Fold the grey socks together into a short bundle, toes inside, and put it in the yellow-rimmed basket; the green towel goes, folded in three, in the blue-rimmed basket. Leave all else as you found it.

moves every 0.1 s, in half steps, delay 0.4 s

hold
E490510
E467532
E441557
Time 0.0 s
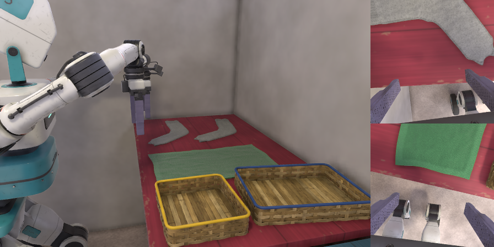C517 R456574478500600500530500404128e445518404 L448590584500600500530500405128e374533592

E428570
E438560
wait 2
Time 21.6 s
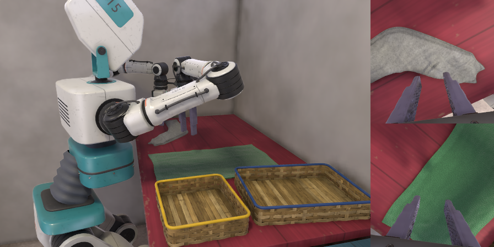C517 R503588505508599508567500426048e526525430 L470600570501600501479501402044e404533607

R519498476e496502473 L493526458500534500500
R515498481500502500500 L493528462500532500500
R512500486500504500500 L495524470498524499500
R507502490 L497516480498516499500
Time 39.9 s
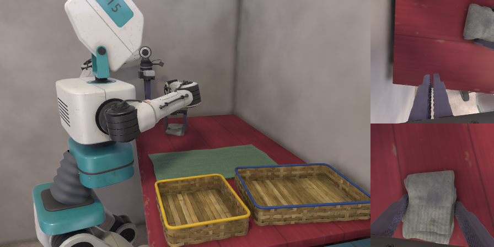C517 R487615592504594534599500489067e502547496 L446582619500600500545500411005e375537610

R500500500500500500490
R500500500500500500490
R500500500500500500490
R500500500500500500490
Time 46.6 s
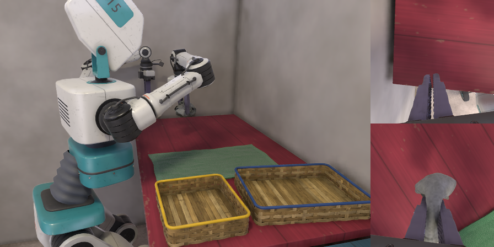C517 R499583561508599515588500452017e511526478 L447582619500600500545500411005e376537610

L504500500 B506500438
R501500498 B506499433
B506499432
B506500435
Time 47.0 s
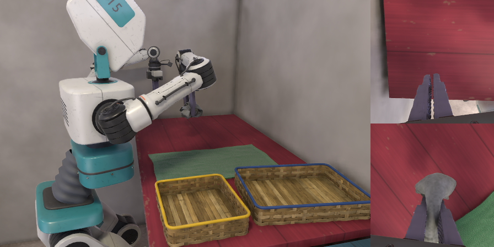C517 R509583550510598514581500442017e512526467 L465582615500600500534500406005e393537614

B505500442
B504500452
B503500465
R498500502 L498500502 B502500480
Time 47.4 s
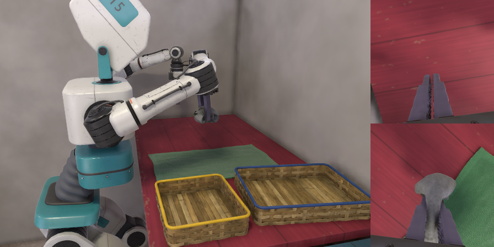C517 R525583529513598512567500426017e510526447 L495582601500600500514500401005e425536616

hold
L496500502
hold
hold
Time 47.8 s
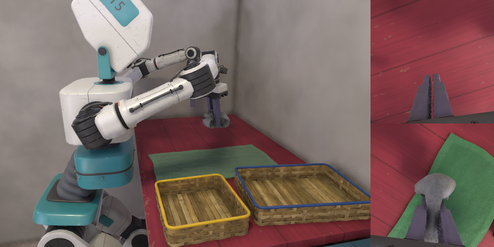C517 R531583517514598511559500419017e507526438 L509582592500600501503501400005e440536614

hold
hold
hold
hold
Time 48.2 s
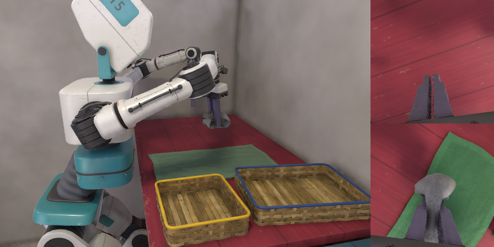C517 R531583517514599510559500419017e507526437 L509582592500600500503500400005e441537614

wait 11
R498500498
R497500482500504500500
R493498464500506500500
R488498439500510500500
R483498419500514500500
R482498407500514500500
R482498403500514500500
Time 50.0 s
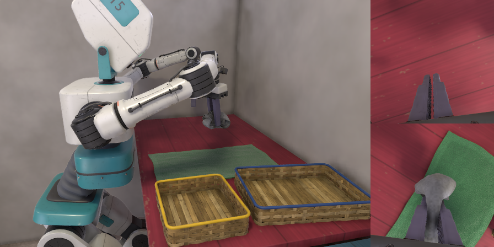C517 R530583515514598510558500418017e507525435 L509582592500600500503500400005e441537614

R482498403498516500500
R482498403498516500500e477494413
R480498403498516500500
R480498403500516500500
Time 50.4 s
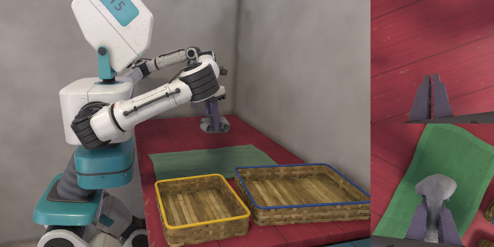C517 R526582496516598510550501413016e507524412 L509582592500600500503500400005e441537614

R482498403500516500500
R482500403498516500500
R480502403498514500500e453514420
R480504403498512500500e445518420
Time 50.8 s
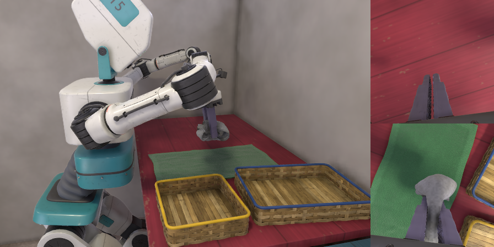C517 R523582477518598508541500409016e503524397 L509582592500600500503500400005e441537614

R482508405498510500500
R482512405498508502500
R482512405498508502500
R482514405498508500500
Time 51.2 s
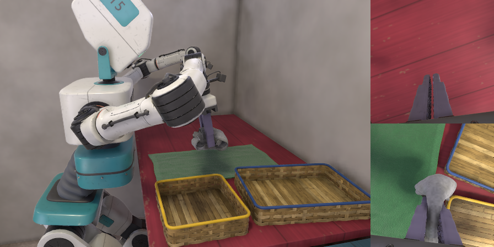C517 R518582453520598507529500404016e490529373 L509582592500600500503500400005e441537614

R482514407500508500500
R481512415500508502500
R487510433498506502500
R492508454
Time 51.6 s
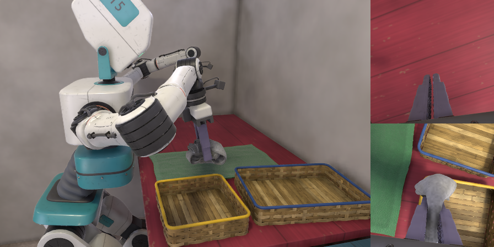C517 R514585432520598505524500403016e475539357 L509582592500600500503500400005e441537614

R495504478498502500500
R498500494
hold
hold
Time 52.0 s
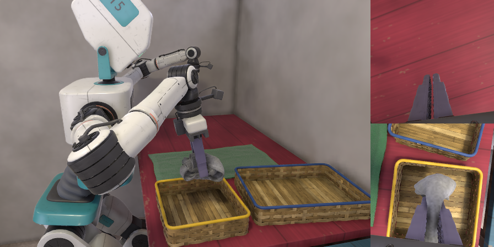C517 R510587415520598505520501402016e462548349 L509582592500600500503500400005e441537614

hold
hold
hold
hold
hold
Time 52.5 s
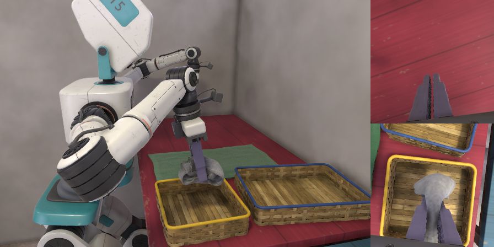C517 R510587413520598504520500402016e461548349 L509582592500600500503500400005e441537614

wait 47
R500516500
R502534498
R502552498
R500566498
R500574498
R502572500
R500556498
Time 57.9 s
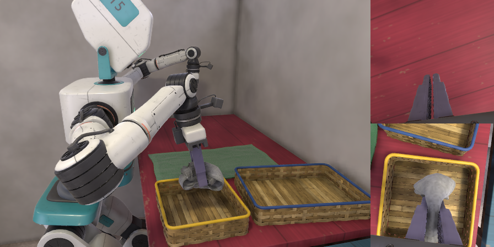C517 R510595413520598504520500402016e459550348 L509582592500600500503500400005e441537614

R500538498500500500540
R500524500500502498540
R500514500500502500540
R500504500500500500540
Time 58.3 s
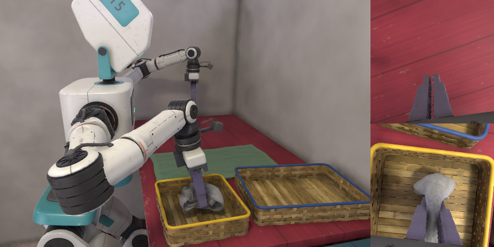C517 R510610412520598504520500402016e456554347 L509582592500600500503500400005e441537614

R500500500500500500540
R500500500500500500540
R500500500500500500521
hold
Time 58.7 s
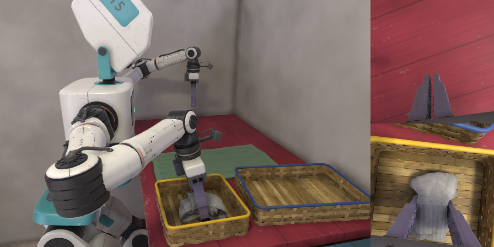C517 R510613412520598504519500402069e455554347 L509582592500600500503500400005e441537614

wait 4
R498482500500500504500 L491502484500498502539
R494462498498500510500 L477504465500496504500
R490444498495500518500 L466504447500496508500
R486428499495500524500e543464516 L457506430498494510500
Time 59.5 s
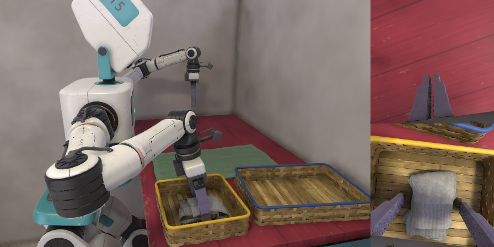C517 R510613412520598504519500402110e455554347 L509582592500600500503500400005e441537614

R480426505495500526500 L451510418498492510500
R475432513495500526460 L449510414498492510500
R473450523495500522460 L449512414498492512500
R471466535495498518460 L451514412498492512500e523482487
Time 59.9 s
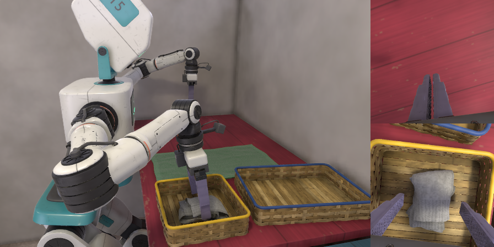C517 R509606412513599502519500402110e460552348 L504582585497600500505500400008e441537614

R464482547495498514500 L454516410498494512500e529478483
R462494555497498514460 L455518412496494512500e535484479
R462502559499498514460 L457518412496492512500e539484476
R460504560499498514475 L458518410496492512500e543480470
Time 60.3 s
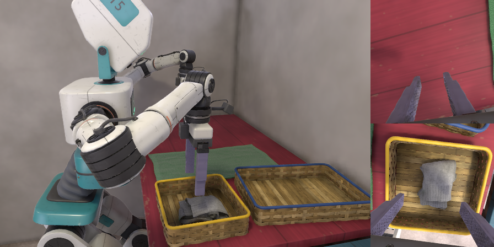C517 R503590416493600498520500402110e473542355 L492585564488599499512500401044e445534612

R460504560498496512500 L456518410496494512500
R460502560498496512500e544474548 L456520410496494512500
R459504562499498514500e540476550 L458520410496494512500
R460508560499498514500e540482552 L460520410496492512500
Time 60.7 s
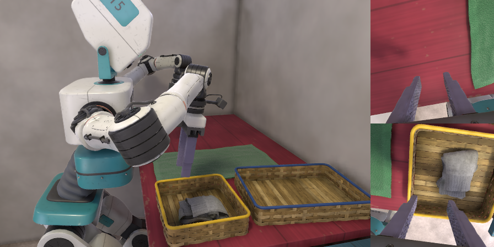C517 R494589428483598495521499402044e483536363 L482589544480598497517501401044e454529606

R460524560500498512500e542492554 L459528412496492510500
R462540561500498512500e544502558 L461538418496494508500
R466558553e540512552 L469546433
R474568543e532518543 L478550449
